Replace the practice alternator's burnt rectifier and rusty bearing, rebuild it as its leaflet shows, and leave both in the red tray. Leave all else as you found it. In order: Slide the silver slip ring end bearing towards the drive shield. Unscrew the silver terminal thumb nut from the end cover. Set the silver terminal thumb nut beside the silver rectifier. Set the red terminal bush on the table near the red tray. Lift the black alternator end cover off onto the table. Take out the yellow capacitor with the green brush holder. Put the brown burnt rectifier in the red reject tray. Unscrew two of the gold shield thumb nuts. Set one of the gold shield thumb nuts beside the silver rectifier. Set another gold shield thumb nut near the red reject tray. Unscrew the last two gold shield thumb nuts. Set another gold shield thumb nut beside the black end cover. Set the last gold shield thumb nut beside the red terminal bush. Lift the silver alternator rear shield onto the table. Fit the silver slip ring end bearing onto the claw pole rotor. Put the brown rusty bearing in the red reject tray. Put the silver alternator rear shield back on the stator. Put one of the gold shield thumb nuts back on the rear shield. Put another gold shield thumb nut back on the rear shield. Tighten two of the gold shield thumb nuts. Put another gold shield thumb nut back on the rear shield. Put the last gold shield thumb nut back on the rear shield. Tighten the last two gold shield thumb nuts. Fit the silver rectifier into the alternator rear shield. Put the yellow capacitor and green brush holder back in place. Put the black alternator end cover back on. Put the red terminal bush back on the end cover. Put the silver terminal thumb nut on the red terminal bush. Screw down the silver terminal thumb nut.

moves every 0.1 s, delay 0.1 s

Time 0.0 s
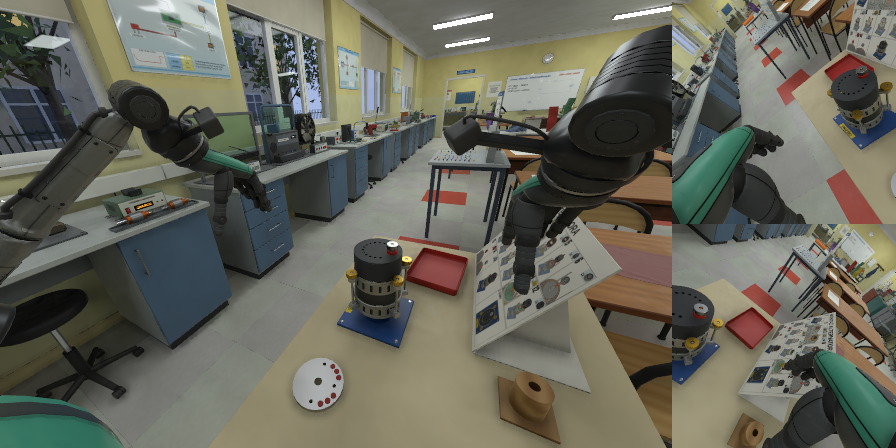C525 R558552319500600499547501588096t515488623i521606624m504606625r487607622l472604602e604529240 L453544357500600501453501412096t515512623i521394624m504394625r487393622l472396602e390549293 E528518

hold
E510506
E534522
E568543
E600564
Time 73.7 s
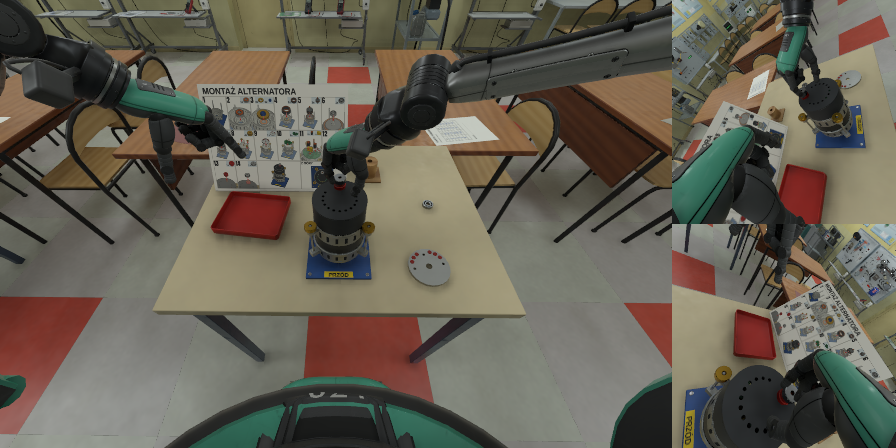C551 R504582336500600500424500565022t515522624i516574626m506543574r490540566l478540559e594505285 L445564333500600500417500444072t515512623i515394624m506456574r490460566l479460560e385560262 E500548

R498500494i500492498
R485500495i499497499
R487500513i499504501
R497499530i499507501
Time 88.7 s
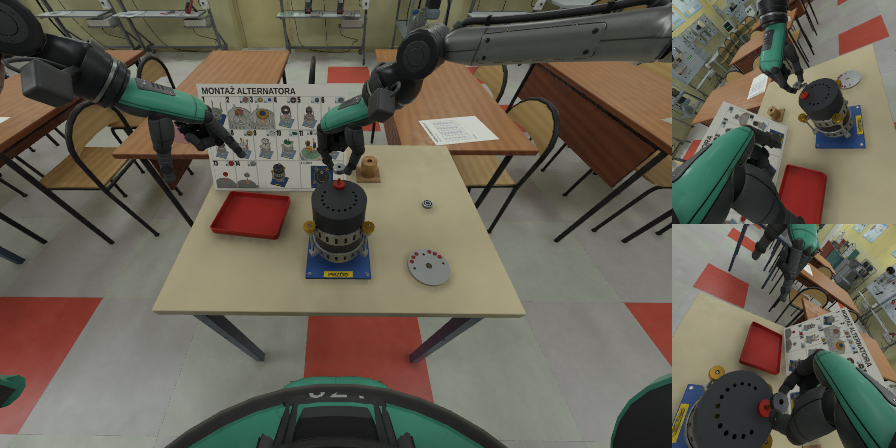C551 R502576342500600499409500542010t516530624i515564625m506545563r490543556l478542551e593511288 L445564333500600500417500444071t515512623i515395624m506456574r490460566l479460560e384560262 E500548

R543499496501505500500e528495476 L515502502500503500500t500485499i499516497
R550501495500506500500e531498472 L530504505500507500500t500489495i500512492
R552507496499507500500i502490497e529500471 L543506508500509500500t500491489i500511484
R548515497499508500500t500511497i502489497e525504474 L550507510500510500500t501489484i501510486
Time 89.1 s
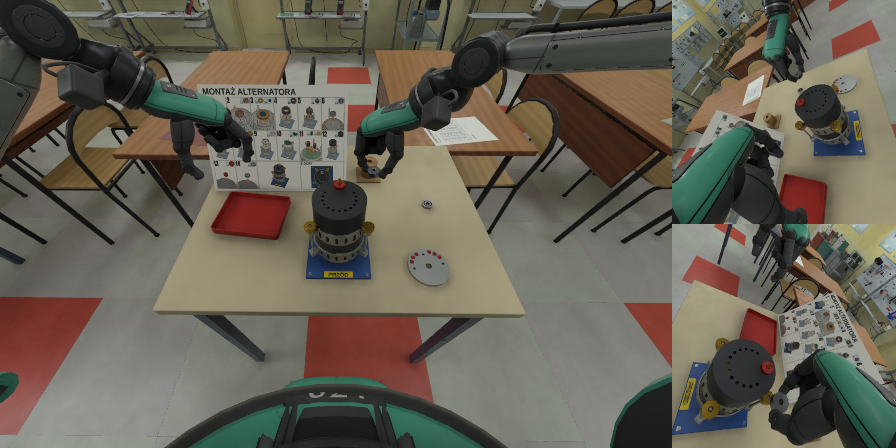C551 R521576341500600501413500550010t516529624i515564625m506545563r490543556l478542551e603509279 L453566335500600500414500449043t515494621i515415620m506456574r490460566l479460560e388562267 E500548

R534530497500509500500t500513496i502487496e513502485 L552509511500512500500t501490487i501510491
R519543499500509500500t501514496i502487496e501499498 L552508511501512500500t501490492i501503497
R509550499500508499500t501516495i502485495e493501509 L551509510501511499500t500496497i501503499
R504552500500507499500i503484495e488503516 L551509510501511499500t500496499i500503499
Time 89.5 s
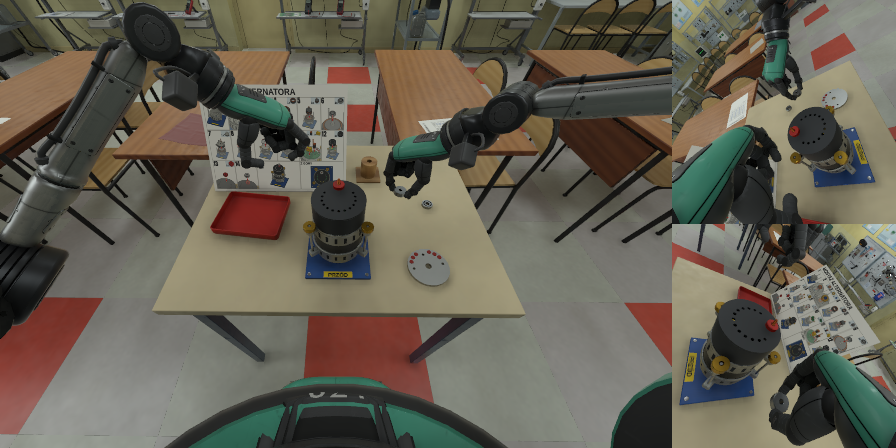C551 R533591340499600500420499561009t515530624i515564625m506545563r490543556l478542551e609509272 L476569339499600500406499465026t516482607i516425608m506456574r490460566l479460560e401565281 E500548

R501553501500507500500t501517495 L552508511501512499500t500498499i501504499r500500499
R502553501500507500500e480505523 L550509510501511500500t501487497i502514495m500500497r500500497l500500498
R502550500501506500500e490521518 L537515507501508500500t500498500i500500501m500501500r500500499l500501500
R501545500501506500500e498532513 L521518504501504499500t501492498i501507498m500500499r500500499l500500499
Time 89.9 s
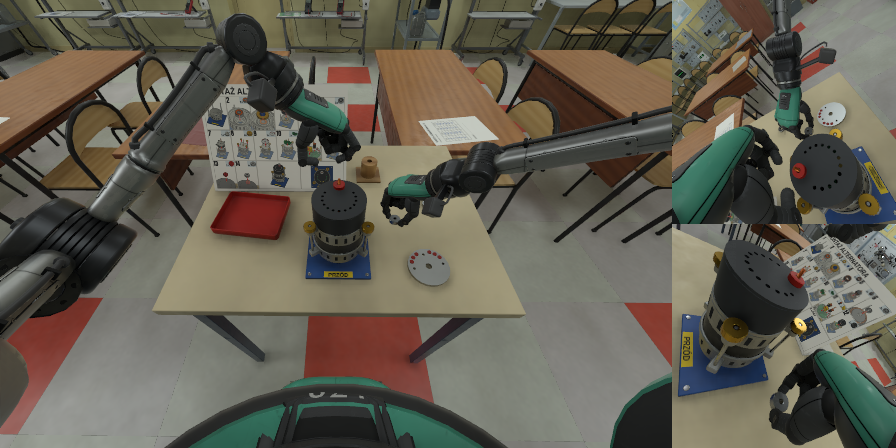C551 R535614339500600499427500568009t516530624i516564625m506545563r490543556l478542551e603511280 L497574343499600500402499481014t517474605i518435605m506456573r490460565l479460559e418565290 E500548

R500532501e495521511 L508513501500502499500t500505501i499493502m500500502r500500501l500500501
R499521500e487504512 Lt500504501r500500501
R499516500e484498512 Li499494502
R499516501t501511497i501488496e483498512
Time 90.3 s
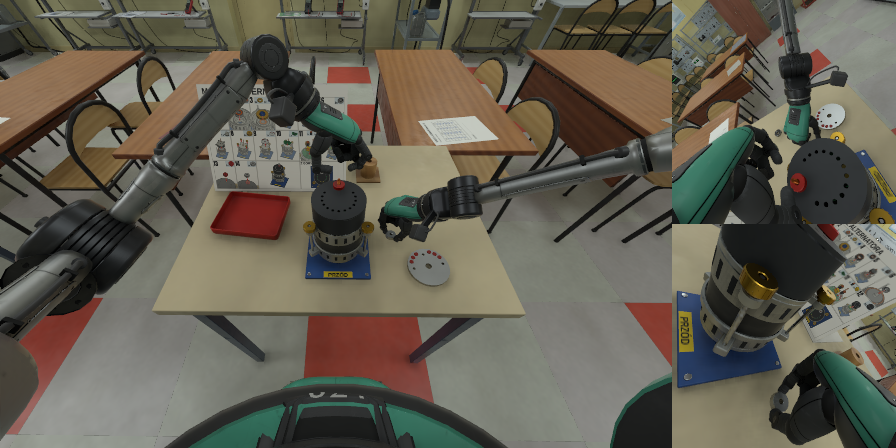C551 R535627339500600500430500571009t516531624i516564625m506545563r490543556l478542551e599519286 L501578344500600500401500484018t517476606i517429607m506457574r490460566l479461560e422566291 E500548

R500514500t501506499i500493498e483497511
R500510500e487498508 L501499500
R500505499m500500501r500500501e493498504
Rt500508498
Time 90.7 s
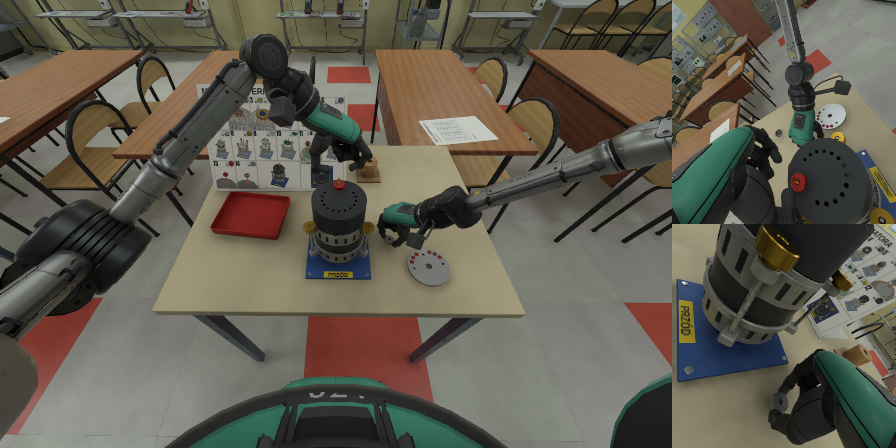C551 R535633339500600500430500571010t516529624i515564625m506545563r490543556l478542551e593518290 L501578344500600500401500483020t517478606i517428608m506457575r490460566l479461560e422566291 E500548

L500499500
hold
hold
hold
hold
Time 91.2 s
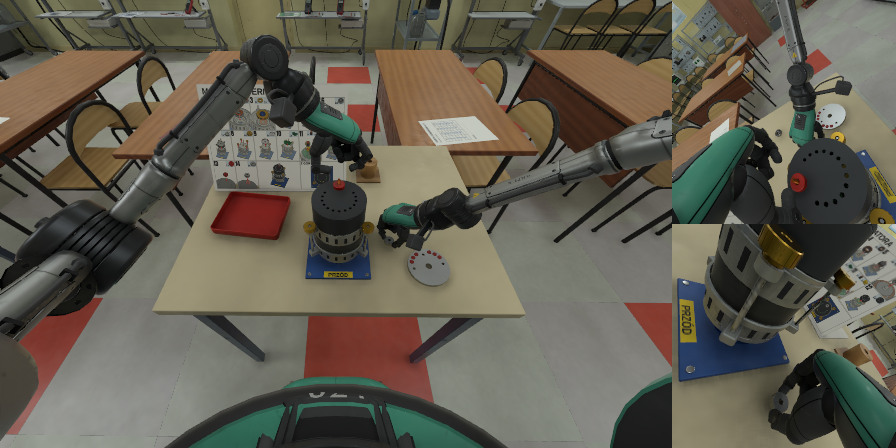C551 R535633339500600500430500572010t516529624i515564625m506545563r490543556l478542551e592518291 L501578344500600500401500483020t517478606i517428608m506457575r490460566l479461560e422566291 E500548

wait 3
R500500500t500504499i500496499 L499508500
Rt500499500i500499500 L498517500
Ri500501500 L498518499
Rt500498500i500502500 L499514499
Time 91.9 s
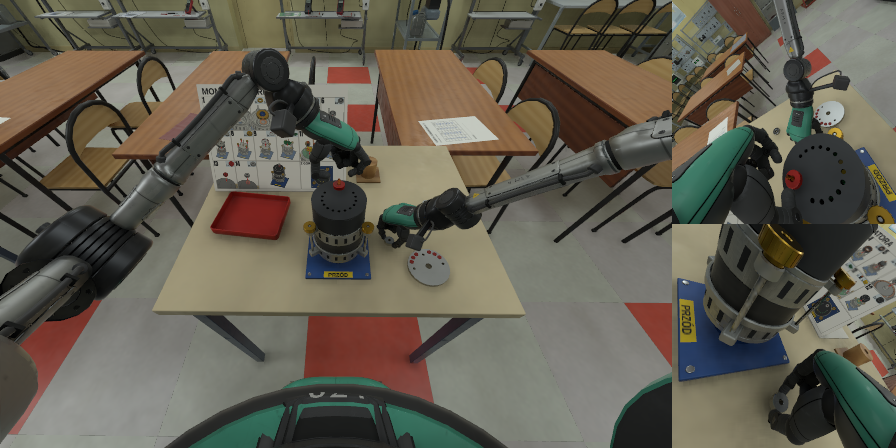C551 R535633339500600500430500572012t516528624i515565625m506545563r490543556l478542551e592518291 L500583344500600500401500483020t517478606i517428608m506457575r490460566l479461560e422568290 E500548

Rt500498500i500502500 L500512500501500499500
Rt500497500i500503500 L500512500
Rt500493500i500506500m500501503r500498504l500498503 L500507500500500500500
R500498500m500500506r500499504l500499503
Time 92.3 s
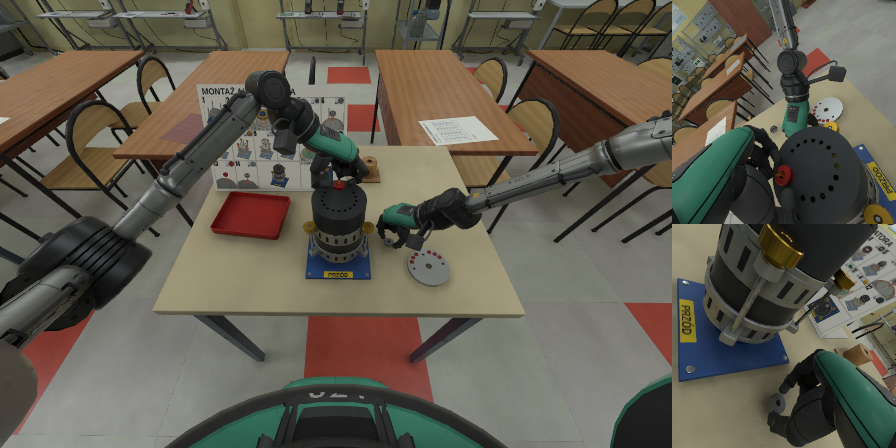C551 R535633339500600500430500572016t516526624i515568625m506545564r490543556l478542551e592518291 L500588344501600500401501484020t517478606i517428608m506457575r490460566l479461560e421571288 E500548

R500490500t499496500m500500506r500498506l501498506
R500481499m500500505r500500504l500499504
R500475499m500499505l500500503e501481493
R500473500r500500502l500500502e502479491
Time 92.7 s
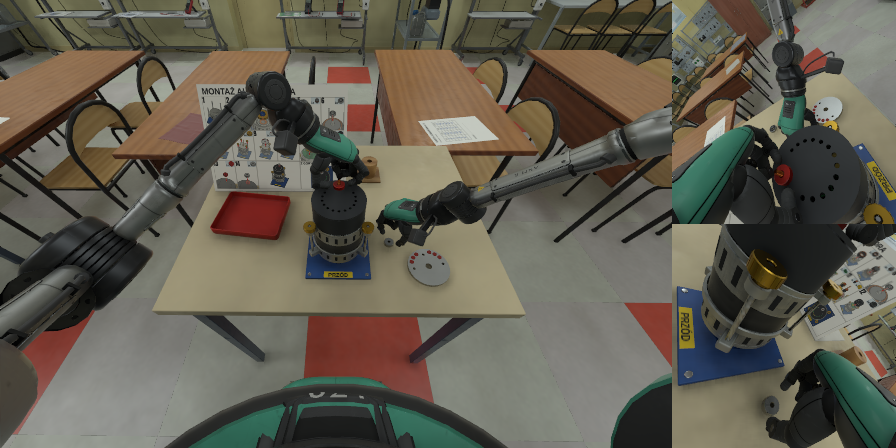C551 R535628339500600501430500572023t515521624i515573625m506545570r490541563l478540557e592514290 L500589344500600500401500484020t517478606i517428608m506457575r490460566l479461560e421571288 E500548

R500471500m500499503r500500502e500477490
R500468499e499474488
R499469500r500499501l501500501e499476488
R500473500r500499501e499480489
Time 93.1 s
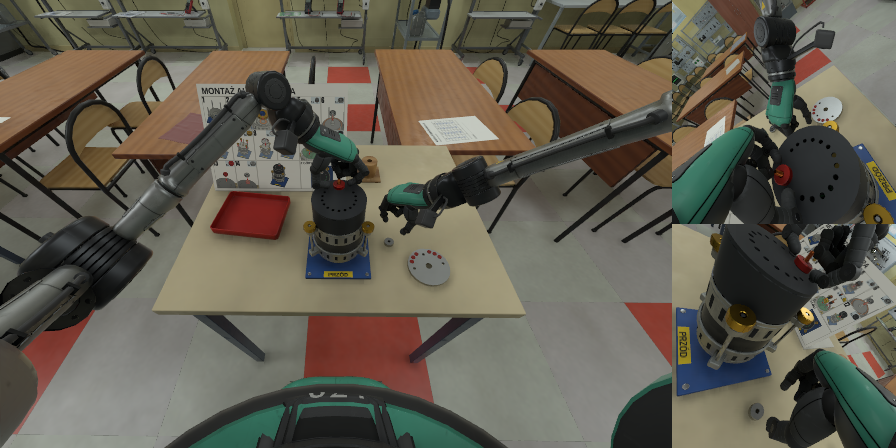C551 R535614339500600501430499572022t515521624i515573625m507544574r490541565l478540558e593504285 L500588344500600500401500483020t517478606i517428608m506457575r490460566l479461560e421571288 E500548

R500477500e499484490
R500485500l500499501e498489494
Re498495498
R499499500 L500500500
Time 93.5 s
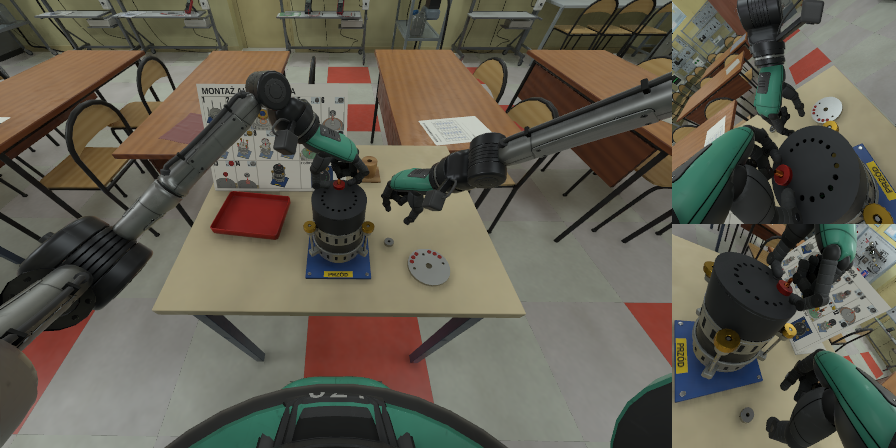C551 R535606339500600501430500571022t515521624i515573625m506544574r490540566l479539559e593497281 L500588344500600500401500483020t517478606i517428608m506457575r490460566l479461560e421571288 E500548

hold
hold
hold
Rt500496501i500507500m500501503r500500501
Rt500479501i500525498m499506516r499500507l501499503
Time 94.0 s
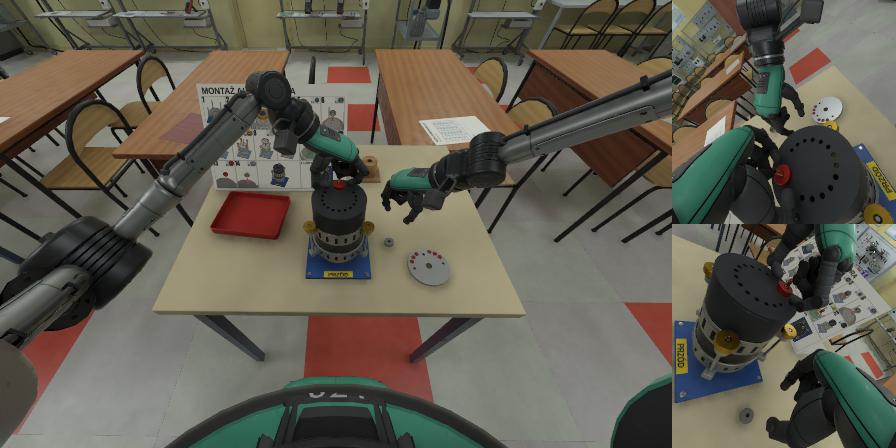C551 R535606339500600500430500572022t515521624i515573625m507544574r490540566l479539560e592497281 L500588344500600500401500484020t517478606i517428608m506457575r490460566l479461560e421571288 E500548

Rt498461495i503543490m497535538r497517537l500502522
Rt499453485i506547483m497569535r495556548l495532544
Rt498463481i506533483m499580515r497583531l490572532
Rt501479485l490582502
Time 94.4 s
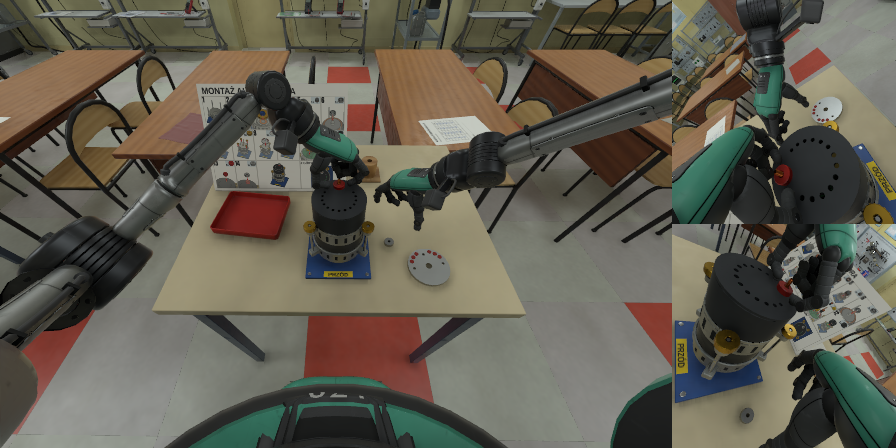C551 R535606339500600500430500572094t514485621i518613618m503574612r488555603l478541584e592497281 L500588344500600500401500483020t517478606i517428608m506457575r490460566l479461560e421571288 E500548

Rr502535492l494556481
Rr501516492l500522482
Rt501499499l501506492 Lt500498500i500502500
Lt500495500i500505500
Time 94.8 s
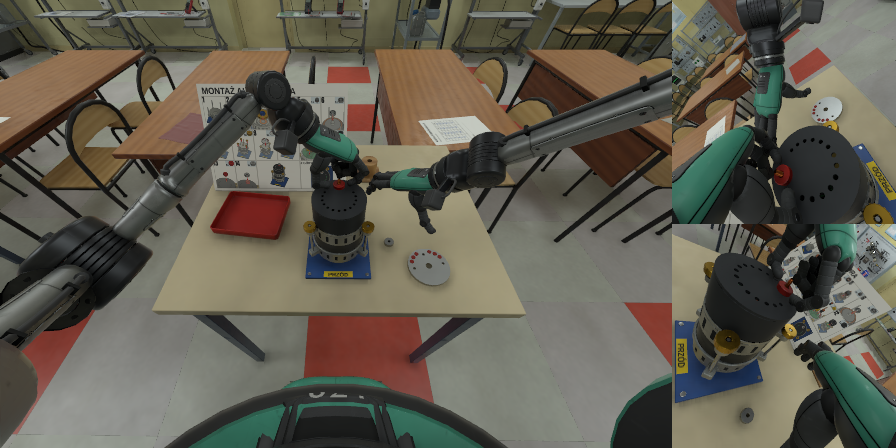C551 R535606339500600500430500571096t515464607i521629607m504630608r487625608l469623586e592497281 L500588344500600500401500483020t517478606i517428608m506457575r490460566l479461560e421571288 E500548

hold
Li501505500
Li501505500
Lt501499500i501505500
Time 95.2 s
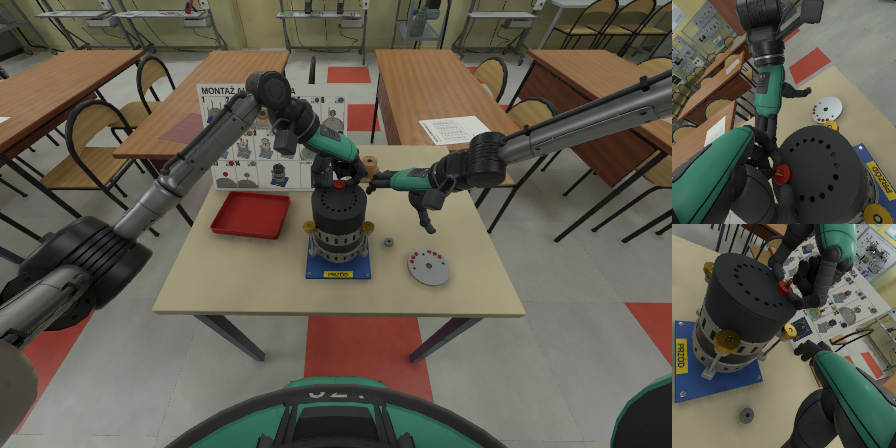C551 R535606339500600500430500572096t515464606i521629607m504630608r487630605l470623586e592497281 L500588344500600500401500483013t517473606i517433608m506457575r490460566l479461560e421571288 E500548

Lt501498500i500501500
Lt501497500i500499500
Lt500496500
Lt500500499i500502499
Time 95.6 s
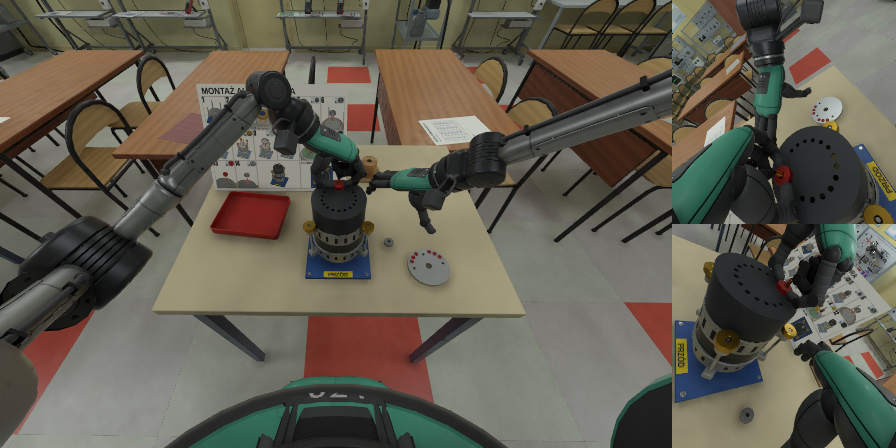C551 R535606339500600500430500572096t515464606i521629607m504630608r487630605l470623586e592497281 L500588344500600500401500484010t518471607i518435608m506457575r490460566l479461560e421571288 E500548

Lt500499499i501506498m500500497r500500498l500500498
Lr500500497
Lt500498499m500500497l501500497
L499497500t500497499m500500497r500500497
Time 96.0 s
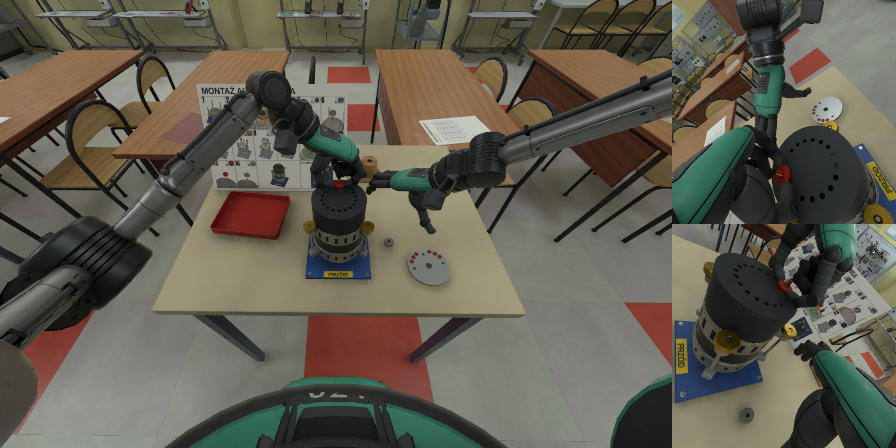C551 R535606339500600500430500572096t515464606i521629607m504630608r487630605l470623586e592497281 L500588344500600500401500484009t518471606i518437608m506457572r490460564l478461558e421571288 E500548

L499494500i500504499m500500497r500500497l501499498
L499488500m500500497l500500498
L500483500m500500497r500500497l500500498
L500480500m500500497l500500498
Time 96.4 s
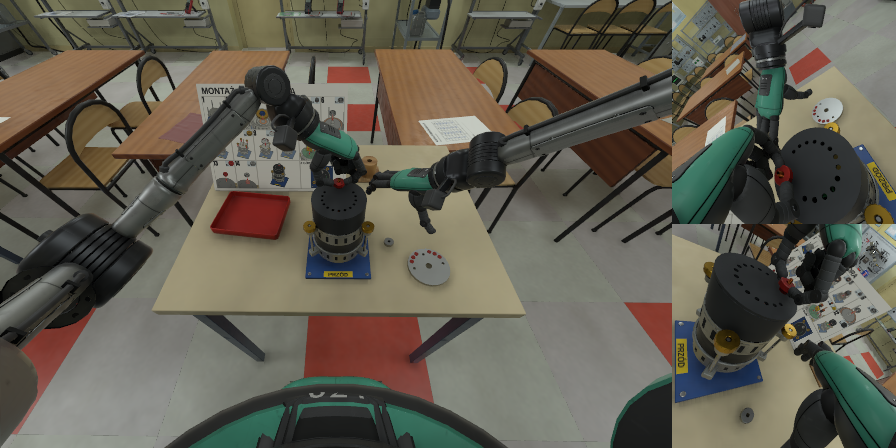C551 R535606339500600500430500572096t515464606i521629607m504630608r487630605l470623586e592497281 L500586344500600500401500483008t518470606i518437608m506457569r490460561l479460556e421570289 E500548

L499479499
L500485499m500499498r500499499l500499498
hold
L500499500
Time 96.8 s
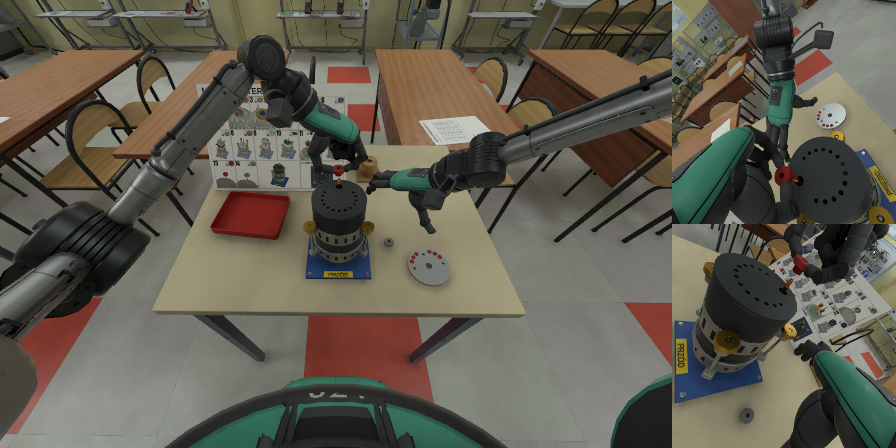C551 R535606339500600500430500572096t515464606i521629607m504630608r487630605l470623586e592497281 L500578344500600500401500483008t518470606i518437608m506456566r490460559l479460553e422567291 E500548

Lm500500499r499499499
R500499500t500502502i500499502m500498502r501498502l501498503 L500499500
R500489500t500505505i500495505m500495505r501495504e505496494 L496494497
R499477499500501500500r500495504e515498487 L490487494
R498464498500502500500t500504504i500495504m500496503e528504479 L478487488
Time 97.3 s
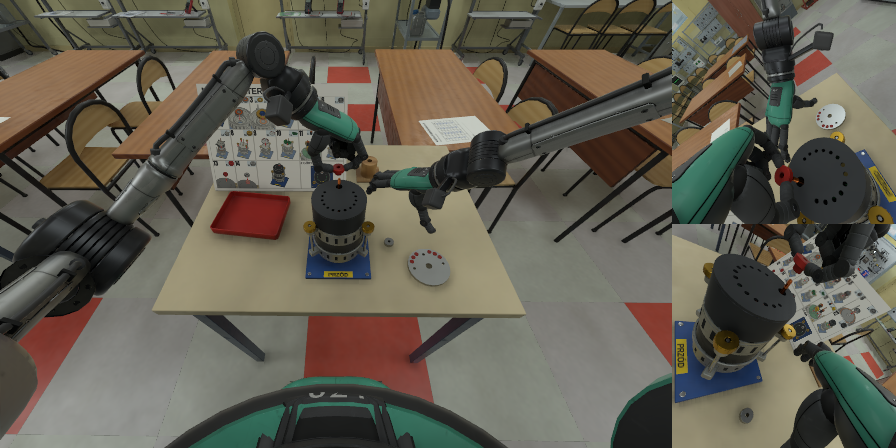C551 R535605339500600500430500572096t515465608i521628609m504629610r488628607l471621588e593496280 L500577344500600500401500483009t518470606i518437608m506456564r490458558l478459552e421566291 E500548

R497453498t500502501i500498501m500499500e533509475 L465494480
R491449497500502500500t500500501i500499501m500499501r500499501e524506479 L457499475
R482451495499502500500t500501500i500499501m500498501e509497487 L454501473
R469463494499502500500t500506503i500496502m500497501e494492500 L453505474
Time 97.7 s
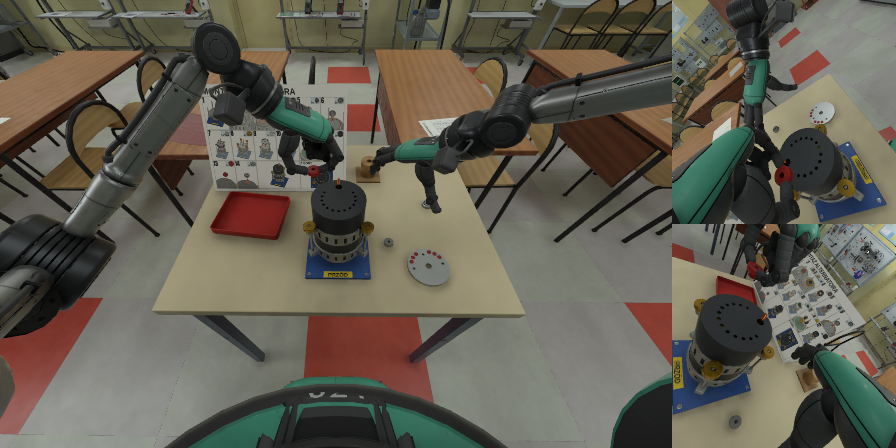C551 R533587339500600501432499573096t515469612i521624612m504625613r487625609l471620589e604498271 L486574336501600501401501483009t518470606i518437608m506456564r490458558l478459552e409567285 E500548

R456479492500502500500t500501500i500499500m500499500e484495514 L455511475
R449493491500503500500t500499500i500501500m500501500e479501523 L458520477
R447498490i500503499e476507528 L462528479
R455503491500502500500e477508525 L466534480
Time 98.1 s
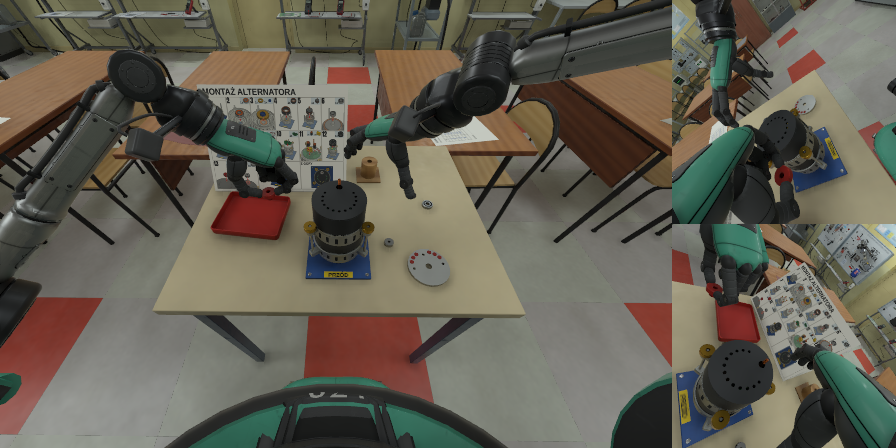C551 R516576336500600500435500576096t515471613i521622613m504623614r487625610l471620589e599496275 L467579326501600501401501483009t518470606i518437608m506456564r490458558l478459552e394569269 E500548

R467507494e479504519 L468535481
R480507496500501501500 L469537481
R492503498 L469537482
L469538482
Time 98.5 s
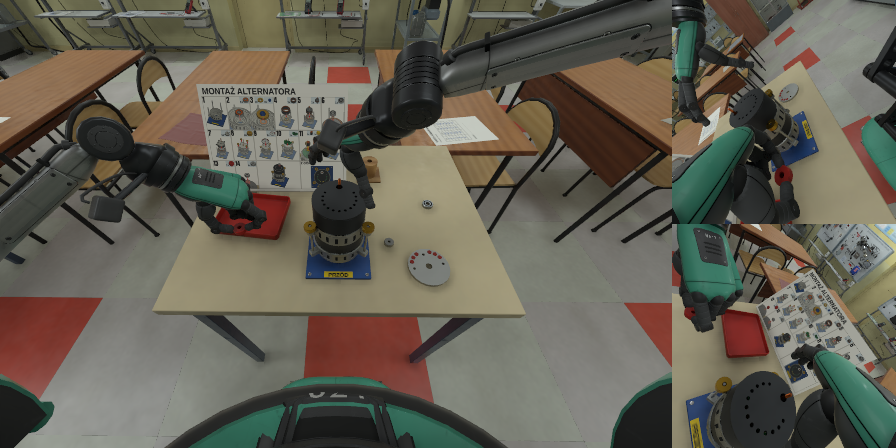C551 R501578333500600500437500577096t515469612i521624613m504624614r487625610l471620589e590498283 L453594317501600501401501483009t518470606i518437608m506456564r490458558l478459552e382567250 E500548

L469537482
L469537482499500501500
L469537482
L471536483
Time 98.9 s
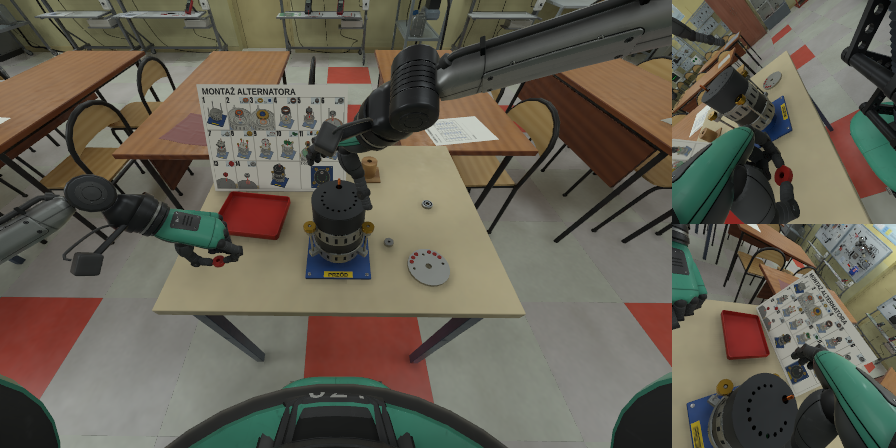C551 R500578333500600500437500578096t515469612i521624613m504624614r487625610l471620589e589498284 L439610310500600500401500483009t518470606i518437608m506456564r490458558l478459552e375558236 E500548

L475535485
L483534489e500501491
L492533494
L497527499
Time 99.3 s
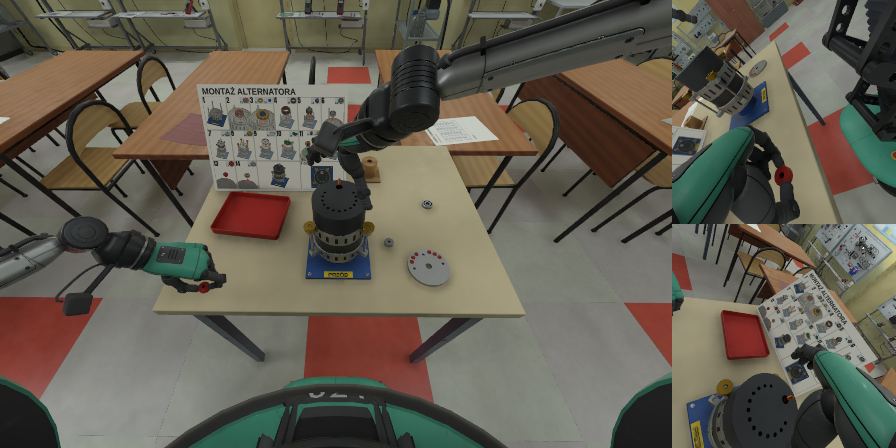C551 R501578333500600500437500577096t515469612i521624613m504624614r487625610l471620589e590498284 L429626304500600500401500483009t518470606i518437608m506456564r490458558l478459552e374554229 E500548

L500518500
L500511500
L500508499
L500506499
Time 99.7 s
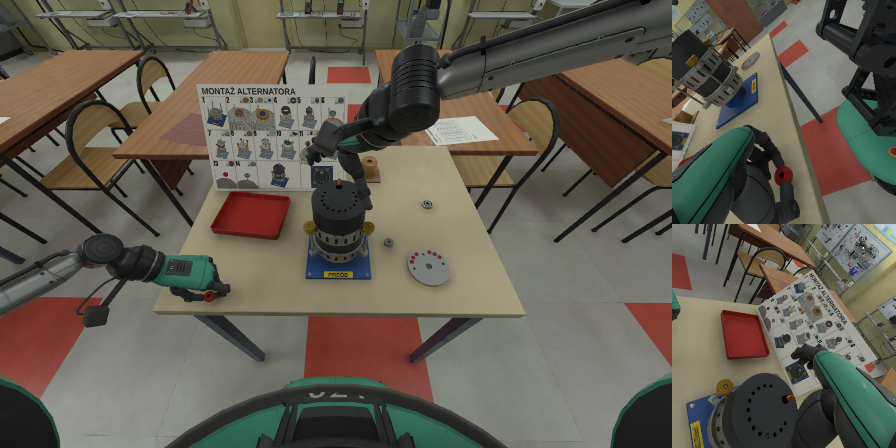C551 R501578333500600500437500577096t515469612i521624613m504624614r487625610l471620589e589498284 L428635303500600500401500483009t518470606i518437608m506456564r490458558l478459552e376560229 E500548

hold
hold
R500501500
R500509500e500507504 L500501500
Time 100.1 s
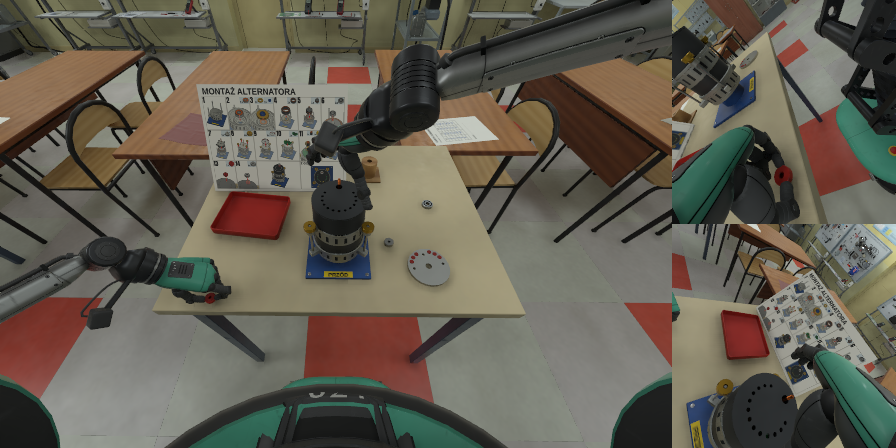C551 R501578333500600500437500577096t515469612i521624613m504624614r487625610l471620589e589498284 L428636303500600500401500484009t518470606i518437608m506456564r490458558l478459552e376561229 E500548

R499518500e500513508 L500502500
R499520501e500513508
R500517501e500513507
R500514500e501511505 L500501500
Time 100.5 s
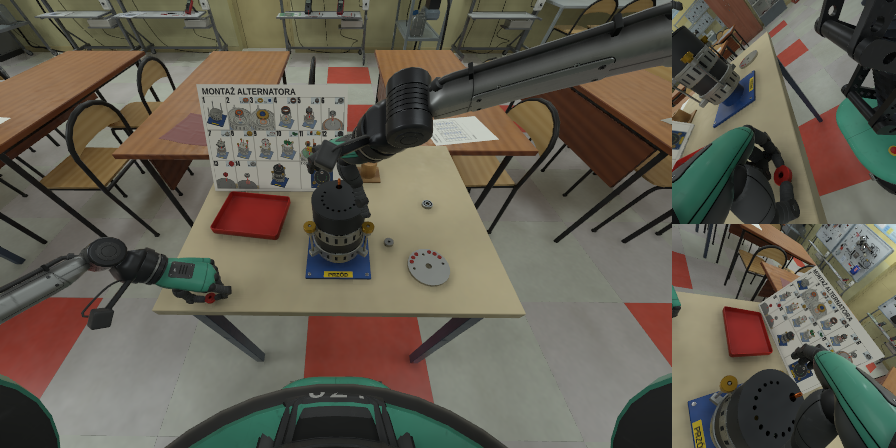C551 R500584333500600500437500577096t515469612i521624613m504624614r487625610l471620589e589502286 L428637303500600500401500484009t518470606i518437608m506456564r490458558l478459552e376561229 E500548

R500512500e500508504
R500512500e500508504
R500512500e501509504
Re500508503
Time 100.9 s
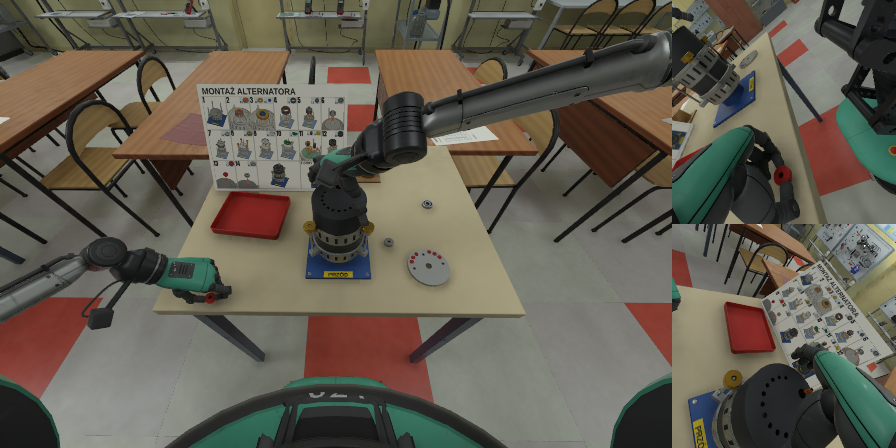C551 R500590333500600500437500577096t515469612i521624613m504624614r487625610l471620589e589506288 L428637303500600500401500484008t518470606i518437608m506456564r490458558l478459552e376561229 E500548

R500502500
hold
R500500500500499500500
hold
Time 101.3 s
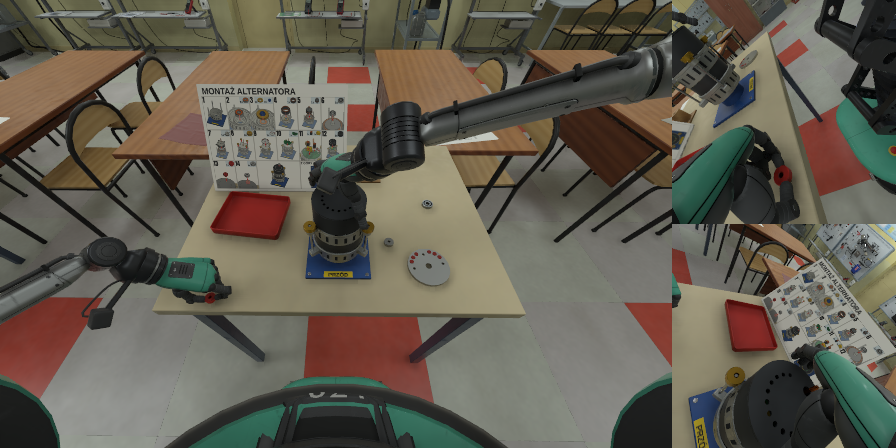C551 R500592333500600500437500577096t515469612i521624613m504624614r487625610l471620589e590508289 L428637303500600500401500484008t518470606i518437608m506456564r490458558l478459552e376561229 E500548

hold
R500499500t500503502i500496503m500497503r500497502l501498502 Li501503499r500499500
Rt500505503i500494504m500494504r500495504l501496504 Lt500499500i500501500r500499500
Ri500494504m500494504 Lt500501500i500499500r500501500
Ri500494504m500494504r500495504l500496504 Lt500502500r500501500
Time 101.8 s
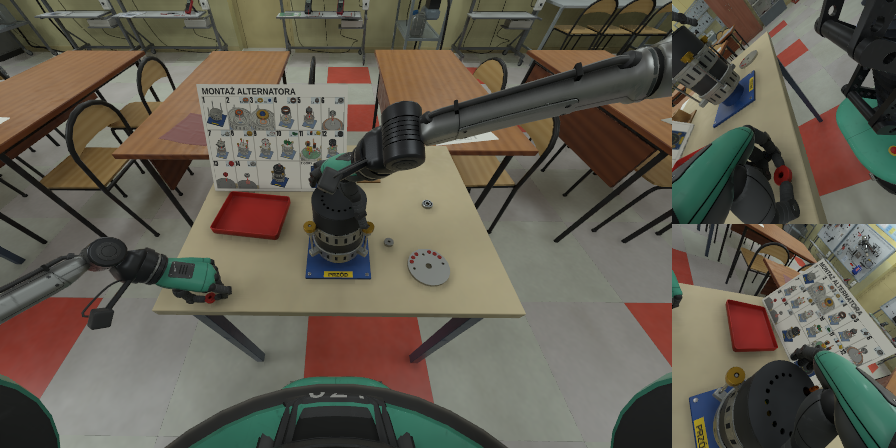C551 R500592333500600500436500577096t515472614i521621615m504622616r487622612l471618591e590508289 L428637303500600500401500484009t518470606i518437608m506456564r490458558l478459552e376561229 E500548

Rt500502501i500495503m500495503r500495504l500496504 Lt500503500i500498500
R500500500i500495503m500495503r500495503l500495504 Lt500503500i500498500
Rt500502502i500496503m500495503r500494503l500495504 Lt499506500i499494500m500500502r500500501l500500501
Rt500504502i500497502m500495503r500494503l500495503 Li499494500m500501505r500500502
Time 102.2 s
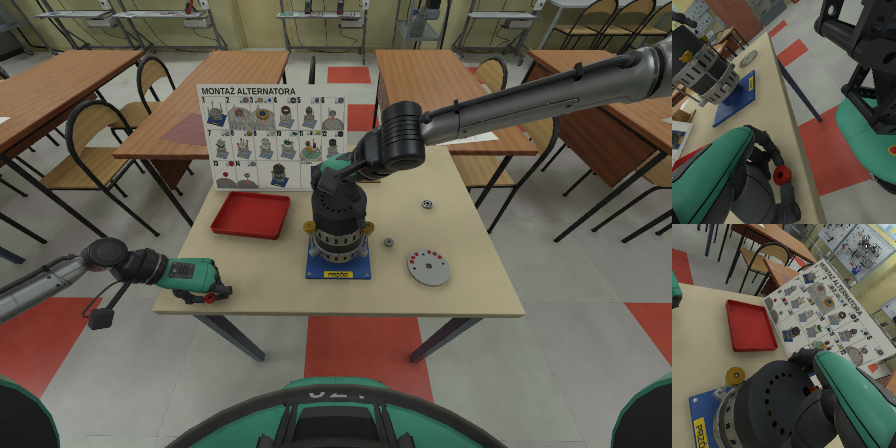C551 R500592333500600500436500577096t515475616i521614619m504615620r487616617l472613596e590508289 L428637303500600500401500483013t518473606i518435608m506456564r490459558l478459552e376561229 E500548

Rt500504503i500496503m500495503l500495504 Lm500501507r500501506l501503503
Rt500505502i500499500m500495502r500496503l500495504 Lm500500506l501501505
Rt500504502m500495502r500496502l500495503 Lm500500505
Rt500506503m500496501r500496502l500495503 Lr500500502l500500503
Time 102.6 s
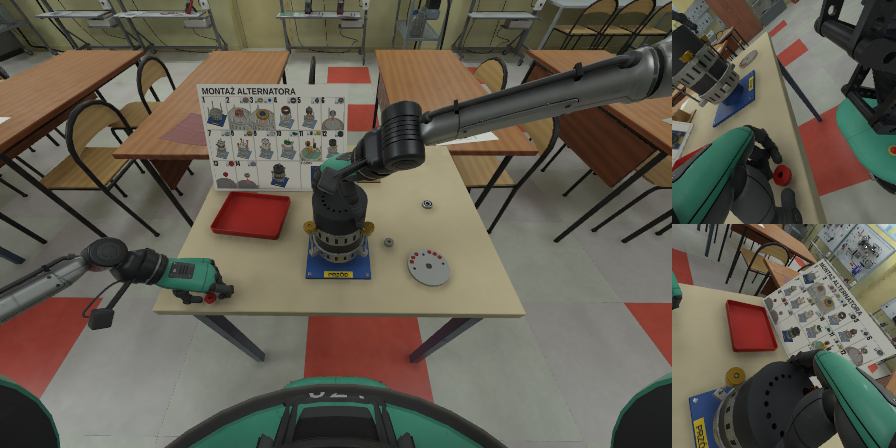C551 R500592333500600500436500577096t515480619i521612621m504609624r488610620l472607600e590508289 L428637303500600500401500483020t517478606i517429608m506457571r490460563l479461556e376561229 E500548

Rt500503502m500501500r500496501l500498501 Lr500500502l500500502
Rt500507502i500496502m500499500
Rt500515503i500491503m500496500
Rt500520504i499488504m500492501
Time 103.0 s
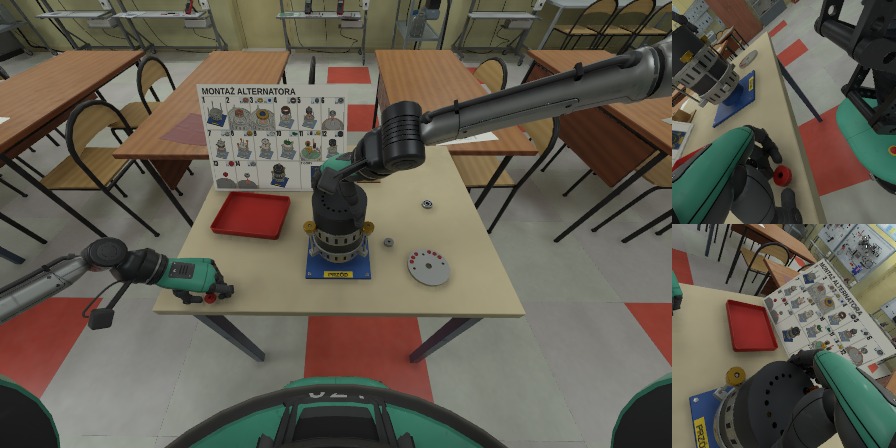C551 R500592333500600500436500577096t515484621i521611621m504609624r488605622l472603603e590508289 L428637303500600500401500483020t517478606i517429608m506457574r490460566l479461559e376561229 E500548

Rt499516503i499488504m500491501r500496501 L500498500
R500496500t499515503i499488504m500489502r500495501 L500489500
R500491500 L500479500
R500482500 L500473500
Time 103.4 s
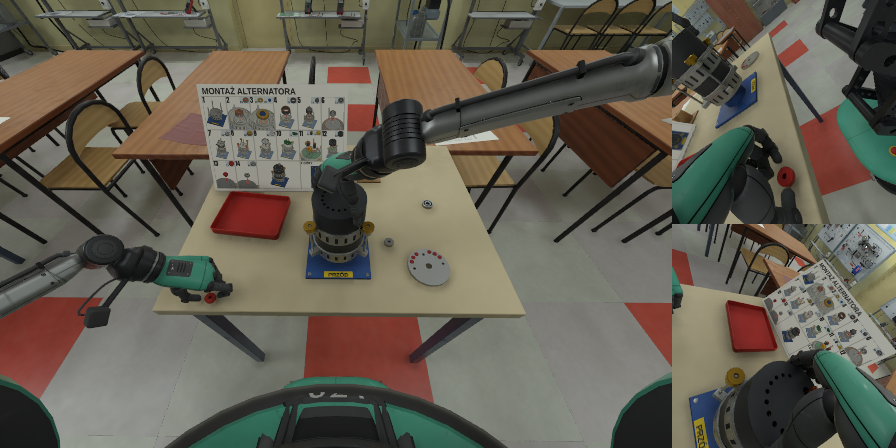C551 R500591333500600500436500577096t516487622i521609622m504608624r487605622l472603603e590508289 L428634303500600500401500483020t517478606i517429608m506457574r490460566l479461559e376560229 E500548

R500475500 L500469500
R500470500 L500461499
R500468499t497516503r501496501 L500454499
R500468499 L500457499
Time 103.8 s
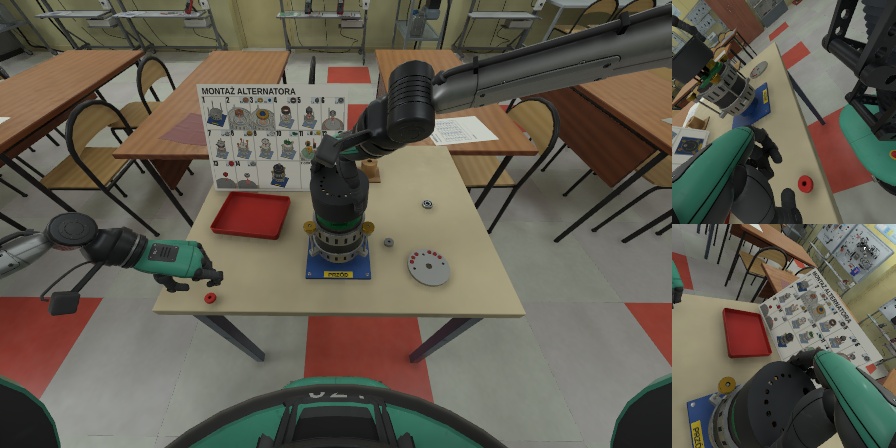C551 R500580333500600500436500577096t516487622i521609622m504608625r487604622l472603603e591503286 L428618303499600500401499484020t517478606i517429608m506457574r490460566l479461559e373550228 E500548

R500472499 L500465499
R500483500 L500480500
hold
hold
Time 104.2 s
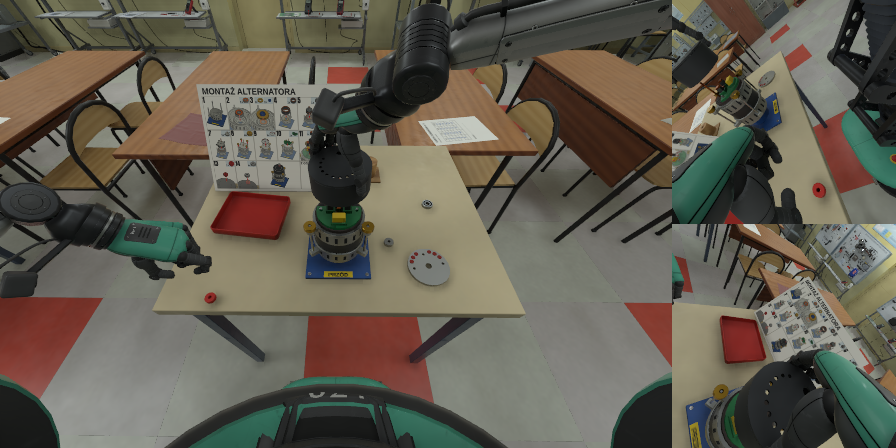C551 R500571333500600500436500577096t515487622i521609622m504608625r487605622l472603603e592499283 L428606303500600500401500483020t517478606i517429608m506457574r490460566l479461559e373551225 E500548

L499500500
hold
Rt497515502m501490501r501495501
Lt500502504i499496505
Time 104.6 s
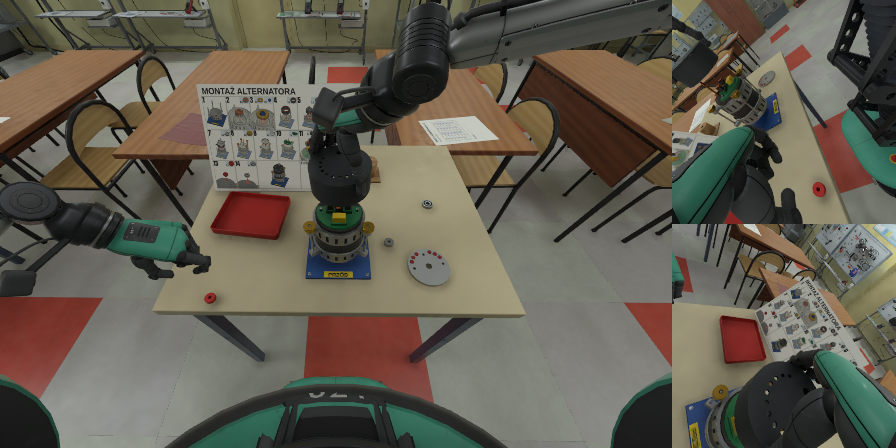C551 R500571333500600500436500577096t515487622i521609622m504608625r487605622l472603603e592499282 L428606303500600500401500483020t517478606i517429608m506457574r490460566l479461559e373551225 E500548

Lt501511513i498486514
Lt502523517i498474516
Lt499530512i500472509
Lt499523505i501482502
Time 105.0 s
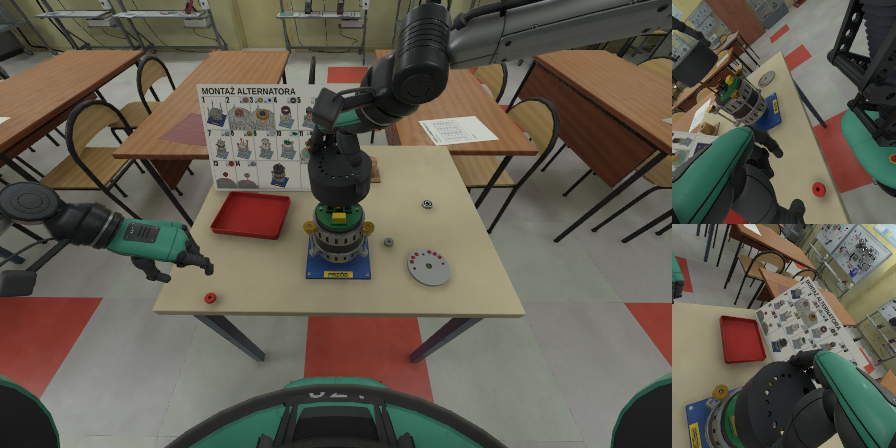C551 R500571333500600500436500577096t515487621i521609622m504608625r487605622l472603603e592499283 L428606303500600500401500483047t518494622i514407624m506457574r490460566l479461559e373551225 E500548

Lt498512500i501492499
Lt498505499
hold
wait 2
Rt498513503r501494501
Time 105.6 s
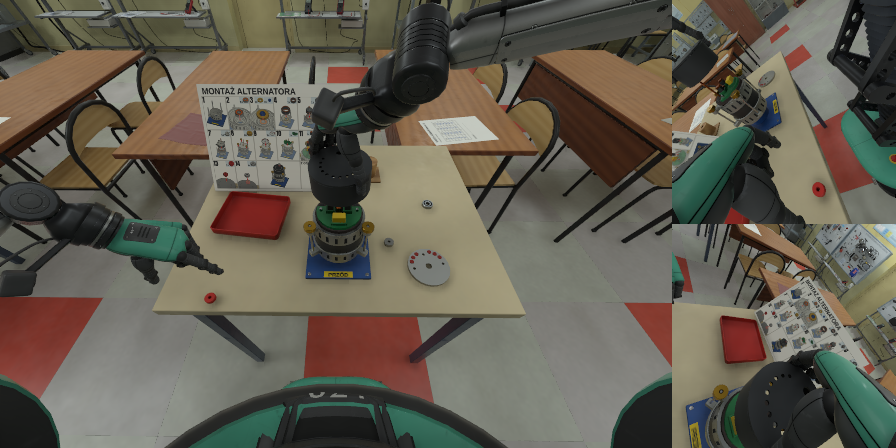C551 R500571333500600500436500577096t514487621i521609622m504608625r487605622l472603603e592499283 L428606303500600500401500483072t515512623i515394624m506457574r490460566l479461559e373551225 E500548

hold
hold
Rt499515503i499491502
hold
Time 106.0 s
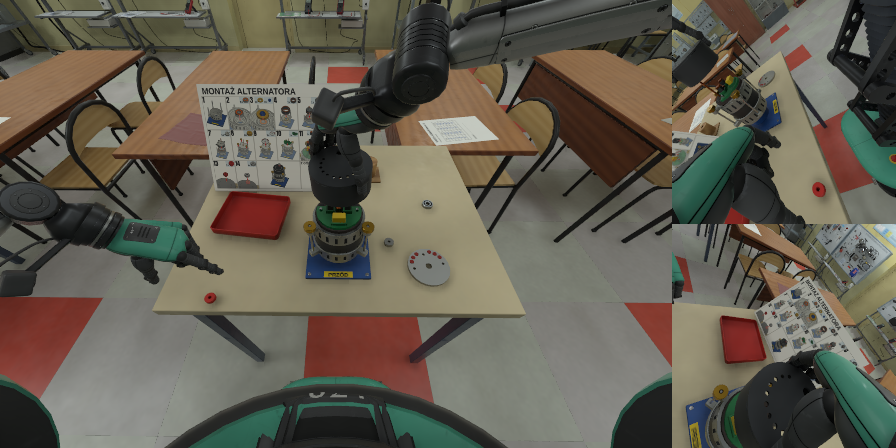C551 R500571333500600500436500577096t514485621i521608622m504607625r487604622l472603603e592499283 L428606303500600500401500483072t515512623i515394624m506457574r490460566l479461559e373551225 E500548

hold
hold
hold
hold
R511499511 L511492503500501500500t500495501i500505501
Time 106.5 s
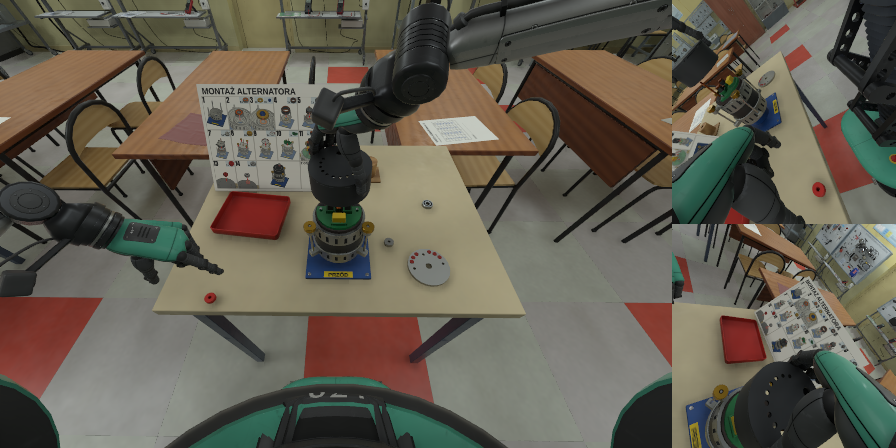C551 R500571333500600500436500577096t515486621i521608622m504607625r487604622l472603603e592499283 L428606303500600500401500483072t515512623i515394624m506457574r490460566l479461559e373551225 E500548

R522499522 L523483508500502500500t500489502i500513502
R532499532e517516497 L534476512501503500500t500484501i500517501
R538499538500500501500 L538473513t500487500i500514500e501427544
R540502540 L540471513500502500500t500490500i500512500e511428546
